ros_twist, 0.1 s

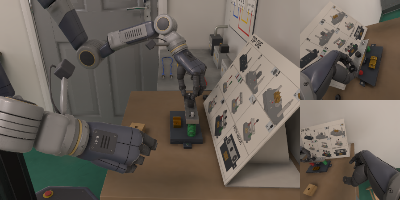R 448 -293 151, 19 72 -67, 96 -26 0, 31, tips 15 15 125, 15 79 125, 6 44 74, -10 40 66, -21 39 60. L 587 60 97, 3 -2 -100, -73 68 -4, 20, tips 23 -28 124, 25 -65 126, 5 -61 124, -10 -43 56, -22 -41 51. Base. Camera 511 -722 468, -7 89 -45, 100 6 -3

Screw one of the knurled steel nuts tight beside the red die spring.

right_twist: {linear: {x: 0.000, y: 0.000, z: 0.000}, angular: {x: 0.00, y: 0.00, z: 0.00}}
right_gripper: {position: 0.031}
right_thumb: {thumb_x: 0.000, thumb_y: 0.000, thumb_z: 0.000}
right_index: {index_x: 0.000, index_y: 0.000, index_z: 0.000}
right_middle: {middle_x: 0.000, middle_y: 0.000, middle_z: 0.000}
right_ring: {ring_x: 0.000, ring_y: 0.000, ring_z: 0.000}
right_little: {little_x: 0.000, little_y: 0.000, little_z: 0.000}
left_twist: {linear: {x: 0.000, y: -0.001, z: 0.004}, angular: {x: -0.03, y: 0.02, z: -0.27}}
left_gripper: {position: 0.005}
left_thumb: {thumb_x: 0.000, thumb_y: 0.000, thumb_z: 0.000}
left_index: {index_x: 0.000, index_y: 0.000, index_z: 0.000}
left_middle: {middle_x: 0.000, middle_y: 0.000, middle_z: 0.000}
left_ring: {ring_x: 0.000, ring_y: 0.000, ring_z: 0.000}
left_little: {little_x: 0.000, little_y: 0.000, little_z: 0.000}
cmd_vel: {linear: {x: 0.000, y: 0.000}, angular: {z: 0.00}}
